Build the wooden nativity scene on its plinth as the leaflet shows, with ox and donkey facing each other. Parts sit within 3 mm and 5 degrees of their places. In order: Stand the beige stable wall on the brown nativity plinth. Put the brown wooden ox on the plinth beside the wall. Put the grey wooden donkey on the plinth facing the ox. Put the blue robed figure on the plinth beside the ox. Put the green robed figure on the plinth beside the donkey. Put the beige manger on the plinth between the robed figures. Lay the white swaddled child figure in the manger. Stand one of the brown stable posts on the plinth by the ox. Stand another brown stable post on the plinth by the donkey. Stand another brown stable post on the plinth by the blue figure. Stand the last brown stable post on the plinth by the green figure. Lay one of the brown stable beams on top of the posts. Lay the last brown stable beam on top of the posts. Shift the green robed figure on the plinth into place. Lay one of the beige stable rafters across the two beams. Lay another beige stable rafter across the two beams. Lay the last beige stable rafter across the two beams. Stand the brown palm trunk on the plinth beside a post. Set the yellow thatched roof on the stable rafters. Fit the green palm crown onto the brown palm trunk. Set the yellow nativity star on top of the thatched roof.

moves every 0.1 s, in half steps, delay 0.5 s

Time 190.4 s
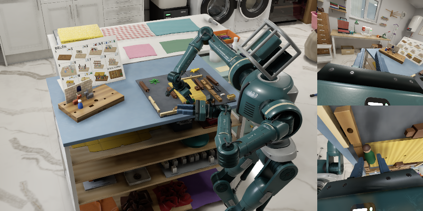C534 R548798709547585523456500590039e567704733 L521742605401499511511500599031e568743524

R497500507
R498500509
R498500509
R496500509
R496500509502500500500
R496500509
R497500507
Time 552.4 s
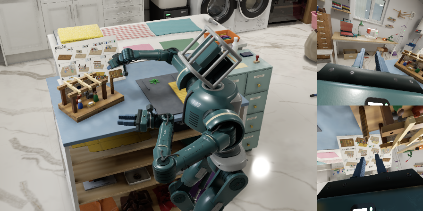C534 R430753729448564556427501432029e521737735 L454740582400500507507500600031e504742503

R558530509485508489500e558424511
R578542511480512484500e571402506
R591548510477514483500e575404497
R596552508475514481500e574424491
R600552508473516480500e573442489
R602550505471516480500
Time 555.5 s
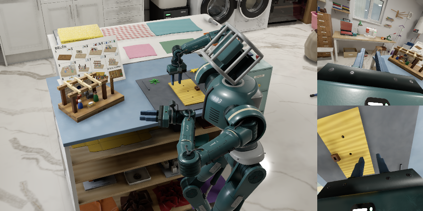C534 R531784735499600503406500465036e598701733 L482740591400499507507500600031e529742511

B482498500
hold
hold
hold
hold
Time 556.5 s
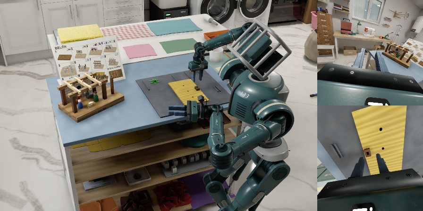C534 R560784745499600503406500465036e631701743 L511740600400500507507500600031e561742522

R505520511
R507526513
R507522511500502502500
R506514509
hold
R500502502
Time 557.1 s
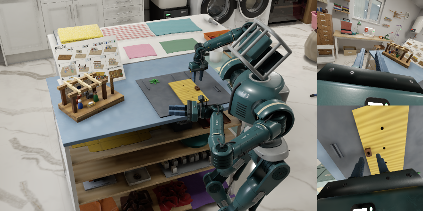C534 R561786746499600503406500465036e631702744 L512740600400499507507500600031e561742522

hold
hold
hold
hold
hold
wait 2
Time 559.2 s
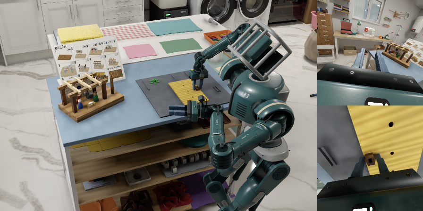C534 R562801748499600503406500466036e625705747 L512740600400499507507500600031e561742522

hold
hold
hold
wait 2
R500492500
R498480500
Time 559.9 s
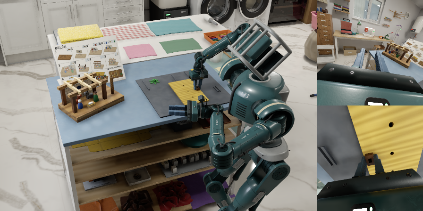C534 R562801748499600503406500465022e625705747 L512740600400499507507500600031e561742522

R490464502500504502500
R479454505503512503500
R455450508505522505500e491506506
R435448513505532505500e471512515
R422448516508540506500
R416448517510544506500
R413446516510544506500
R413446516510544506500
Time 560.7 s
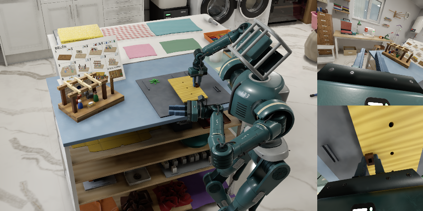C534 R560794749499600504405500469022e627703746 L512740600400499507507500600031e561742522

R414448508505542505500
R415450495501538504500
R417454486497532503500e413572516
R421458479494528501500e406600510
R439468483494522501500e415604497
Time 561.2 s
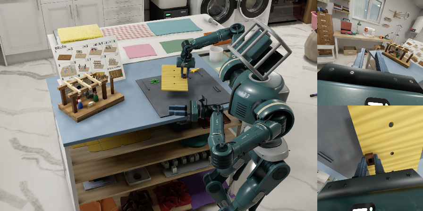C534 R539780753498599512400497506022e613706751 L512740600400499507507500600031e561742522

R463482490495514503500e439584492
R476486493497508503500e459550491 Le498500500
R476486493499508502500e465522490
R472484492499508502500e467506489 Le498498500
R473488490498508500500e472500492
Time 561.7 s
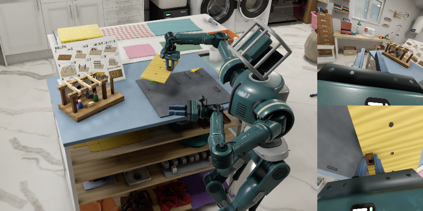C534 R514767751502599511409497542022e584730755 L512740600400500507507500600031e561742522

R473484492499508502500e473494490 Le500500498
R467480491497510503500e468486487 Le500498498
R452476489497514503500e454480480 Le500502500
R441470483495518503500e444476472 Le500502500
R434466480495520505500e438472465
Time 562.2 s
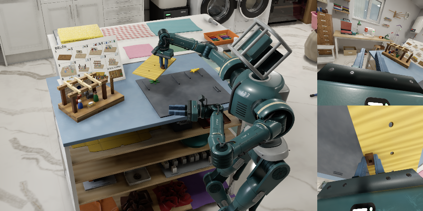C534 R507764749502600508414498550022e574737752 L512740600400500507507500600031e561742522

R426462482495522505500e432470454
R432466483495520505500e436472453
R449476485497516503500e454472461
R470486493499510502500
hold
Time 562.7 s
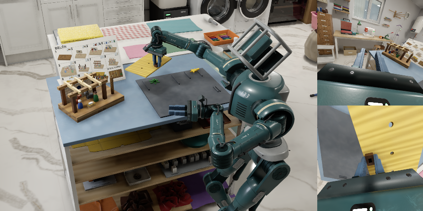C534 R495757745502600503421500562022e561731745 L512740600400500507507500600031e561742522

hold
hold
R500498500 B503500500
B509501500
B519503500
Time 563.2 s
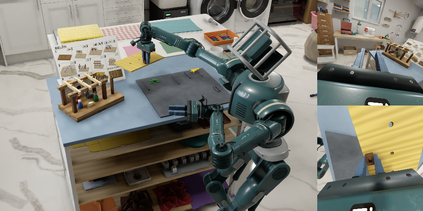C534 R481751742500600499431501573022e550726736 L512740600400499507507500600031e561742522

B529504500
B538505501
B546506501
B552508500
B558508500
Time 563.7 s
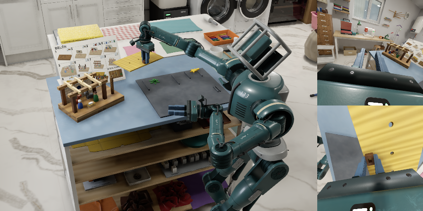C534 R479751741500600499431500573022e546726735 L510740600400499507507500600031e558742521

B562509501
B565509501
B567509501
B567509501
B565509501
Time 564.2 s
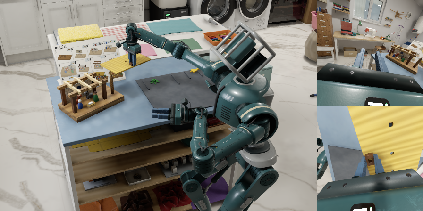C534 R459751734500600499431500573022e528726729 L490740593400499507507500600031e539742514

B562509500
B558508500
B552507501
B545506501
B537505500
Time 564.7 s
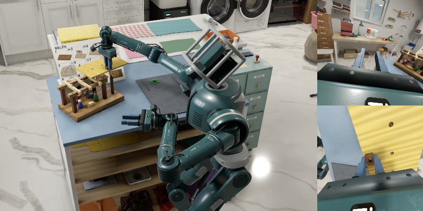C534 R424751722500600499431500572022e493726716 L455740580400500507507500600031e505742502

B529504500
B520503500
B510501500
hold
hold
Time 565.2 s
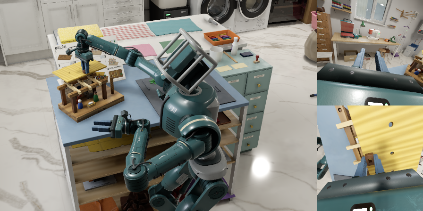C534 R394751711500600499431501572022e464726706 L426740570400500507507500600031e476742492

hold
hold
hold
hold
hold
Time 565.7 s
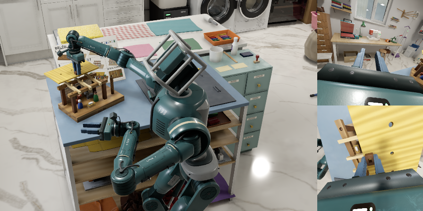C534 R386751708500600499431501572022e455726703 L417740567400500507507500600031e467742489

hold
hold
hold
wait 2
R507500494
R515500486
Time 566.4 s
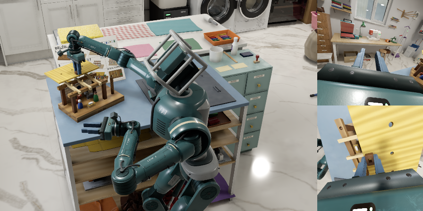C534 R386751708500600499431500572022e455726703 L417740567400499507507500600031e468742489

R528502479
R536504471
R541506466
R545506463
R541506466500502500500
R534508471
R524510480
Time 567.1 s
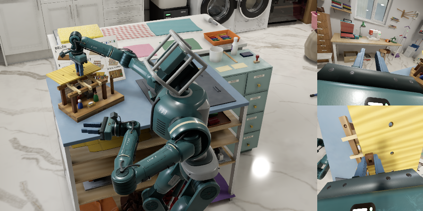C534 R391752704500600500431500572022e460728708 L417740567400499507507500600031e468742489

R514512489
R505512495
R500508500
hold
hold
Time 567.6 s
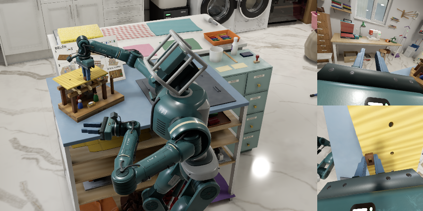C534 R401755696500600500431500573022e468731713 L417740567400499507507500600031e468742489

R500498500502500501500
hold
hold
hold
R500500500
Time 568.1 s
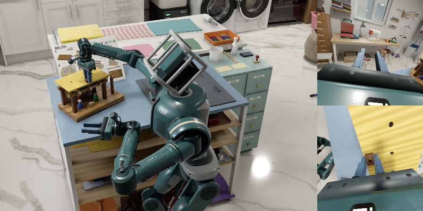C534 R402757695500600499431501573022e468731714 L417740567400499507507500600031e468742489

hold
R500502500
R500504500
R500506500
R502508500500500500500
R502510500
R500510500
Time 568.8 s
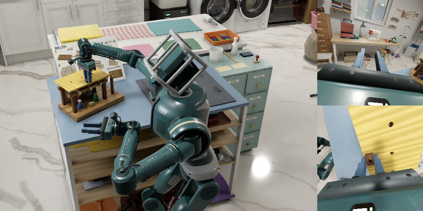C534 R402757695500600500431500573022e469732714 L417740567400499507507500600031e468742489

R500508500
R500508500
R500508500
R500508500
hold
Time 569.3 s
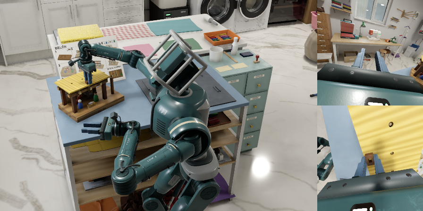C534 R402760695500600500431500573022e469732714 L417740567400499507507500600031e468742489

R500498500
hold
hold
hold
hold
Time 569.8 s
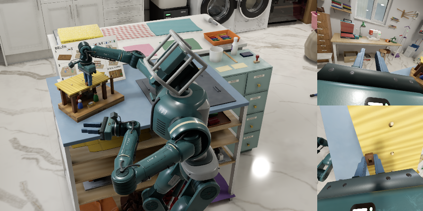C534 R402762695500600500431500573022e470733714 L417740567400499507507500600031e468742489

hold
R500498500500500500510
R500500500500500500509
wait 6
R500498500 L500498500
R500490500e500490500 L500490500e500490500
R500474500e500474500 L500474500e500474500
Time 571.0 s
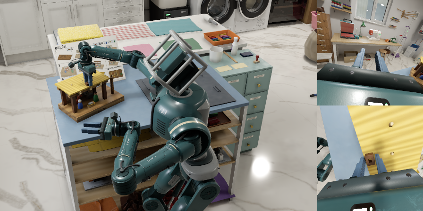C534 R402762695500600500431500573031e470733714 L417740567400499507507500600031e468742489

R502458500e500462500 L500458500e500460500
R502450500e498456499 L500450500e500454500
R500450500e498456499 L500450500e500452500
R498454500e498454499 L500454500e500454500
R500458500e500456500 L500456500e500456500
R500460500e500458500 L500460500e500460500
R500470500e502462501 L500470500e500466500
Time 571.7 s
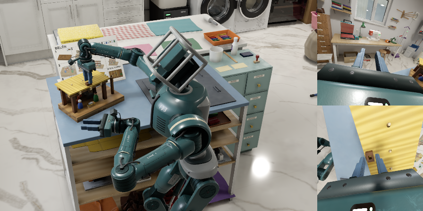C534 R402755695500600500431500573031e470725714 L417733567400499507507500600031e468734489

R500486500e502476501 Le500480502
L500498500
hold
hold
hold
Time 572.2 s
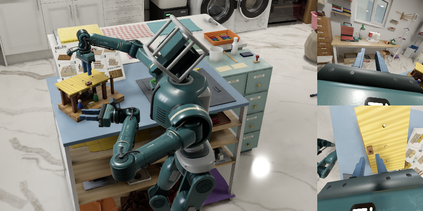C534 R402743695500600500431500573031e470716714 L417722567400499507507500600031e467724489

R511504510500502500500
R525512521500506500500
R544520537500510500500
R559526550500514500505
R567532560500516500500
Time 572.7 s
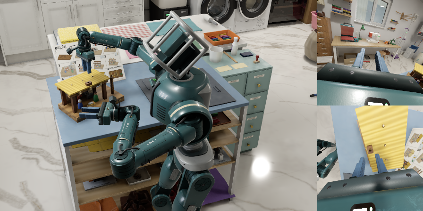C534 R402742695500600500431500573031e470713714 L417720567400500507507500600031e468722489

R572534563500516500500
R572534563500516500500
R572534563500518500500
R574534563500518500500
R574534563500516500500
